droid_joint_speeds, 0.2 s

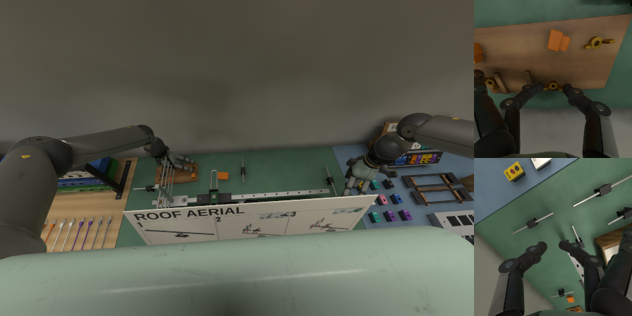R joints 93 80 -122 106 -61 -7 -43, 389 -475 184, 0 0 -100, -92 39 0, 18, tips 0 -19 145, 23 102 129, 0 17 147, -23 101 131. L joints 66 34 -109 62 -45 -7 25, 588 298 29, 14 -1 -99, 9 100 1, 29, tips 0 25 145, 23 -102 130, 0 -22 147, -23 -102 129. Torso joints 931. Base. Camera 123 -6 842, 52 -3 -85, -7 -100 0

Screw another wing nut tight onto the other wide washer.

[0.00, 0.00, 0.00, 0.00, 0.00, 0.00, 0.00, 0.85, 0.000, 0.000, 0.000, 0.000, 0.000, 0.000, 0.000, 0.000, 0.000, 0.000, 0.000, 0.000, 0.00, 0.00, 0.00, 0.01, 0.00, -0.01, 0.01, 0.91, 0.000, -0.030, -0.014, 0.000, 0.015, 0.015, 0.000, 0.038, -0.017, 0.000, 0.020, 0.015, 0.000, 0.000, 0.000, 0.00]
